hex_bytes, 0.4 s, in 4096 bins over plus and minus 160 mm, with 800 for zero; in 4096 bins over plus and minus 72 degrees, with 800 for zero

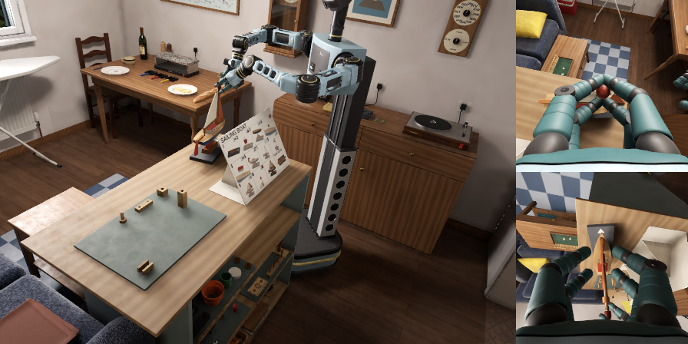R -86 644 1834, -14 91 -40, 94 0 -35, 28, tips 19 -22 131, 19 22 131, -19 22 131, -19 -22 131. L -133 599 1657, -69 66 28, 33 -5 94, 0, tips 19 5 131, 19 -2 130, -19 -5 130, -19 6 131. Base. Camera 924, 5 54 84, 100 -8 0

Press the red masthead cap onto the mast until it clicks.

800800800800800800C18800800800800800800800800800800800800800800800800800800FFF7FA7DE7DE80083B7C88008307C88007CD7CD800800800
